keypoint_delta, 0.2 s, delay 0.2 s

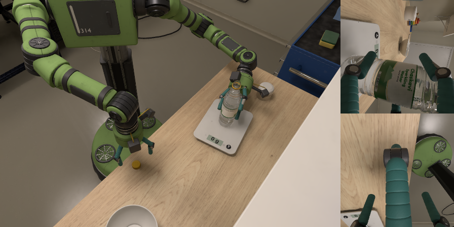R -118 736 408, 0 100 0, -99 0 11, 102. L 227 734 570, -36 26 -90, 38 -84 -39, 79. Camera 839, 0 79 61, 100 0 0

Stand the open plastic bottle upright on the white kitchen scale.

R500500500500501500500500500 L500507500498505503502495498
